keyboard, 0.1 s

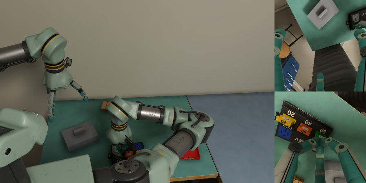R -26 826 583, 0 100 0, -99 0 -13, 0, tips 0 -9 148, 6 3 148, -7 3 148. L -233 610 624, 0 100 0, 95 0 30, 142, tips 0 82 147, 71 -41 147, -71 -41 147. Camera 903, 4 66 75, 100 -6 0

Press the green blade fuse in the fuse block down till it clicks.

R> f7 x1 thumb 0 0 -1 index -2 -1 -1 middle 3 -2 -2
